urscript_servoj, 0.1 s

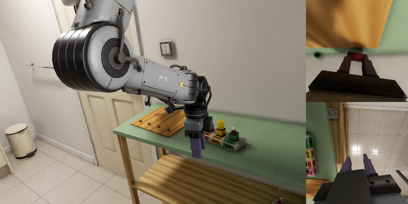R joints -39 18 -18 112 -4 -69 84, 150 -200 122, 0 0 -100, -82 -58 0, 38. L joints -2 33 -32 59 -1 -6 42, 426 398 34, 64 -3 -77, 5 100 0, 33. Torso joints 757. Base. Camera -231 -683 538, 42 83 -36, 86 -50 -14
servoj([-0.6893, 0.3081, -0.3152, 1.9474, -0.0735, -1.2021, 1.4628]) # right
rq_move(151) # right
servoj([-0.0428, 0.5813, -0.5557, 1.0350, -0.0102, -0.1097, 0.7412]) # left
rq_move(165) # left
set_torso([0.757])
set_base([0.000, 0.000, 0.0000])

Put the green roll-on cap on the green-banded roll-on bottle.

servoj([-0.6907, 0.3088, -0.3138, 1.9483, -0.0740, -1.2020, 1.4626]) # right
servoj([-0.0971, 0.5855, -0.5537, 1.1427, 0.0253, -0.1747, 0.7366]) # left
rq_move(255) # left
